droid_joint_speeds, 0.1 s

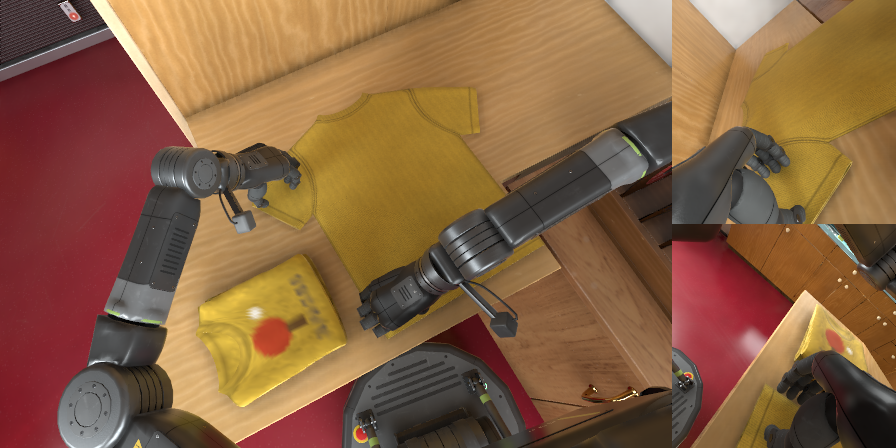R joints 112 22 -107 124 93 -36 -1, 301 61 834, 0 0 -100, -17 98 0, 38, tips 15 20 124, 21 74 125, 4 74 125, -12 74 122, -27 76 109. L joints 86 44 -72 80 101 -67 -39, 585 181 836, 0 0 -100, -35 94 0, 47, tips 15 -16 124, 21 -78 125, 4 -78 125, -12 -78 122, -28 -80 109. Torso joints 182. Base. Camera 245 159 1532, 33 -8 -94, -33 -94 -3

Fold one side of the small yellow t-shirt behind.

[-0.02, -0.01, -0.02, -0.02, -0.02, 0.01, -0.01, 0.60, 0.000, 0.000, 0.000, 0.000, 0.000, 0.000, 0.000, 0.000, 0.000, 0.000, 0.000, 0.000, 0.000, 0.000, 0.000, 0.00, -0.03, -0.01, -0.01, -0.02, 0.02, 0.02, 0.51, 0.000, 0.000, 0.000, 0.000, 0.000, 0.000, 0.000, 0.000, 0.000, 0.000, 0.000, 0.000, 0.000, 0.000, 0.000, 0.000, 0.000, 0.000, 0.00]
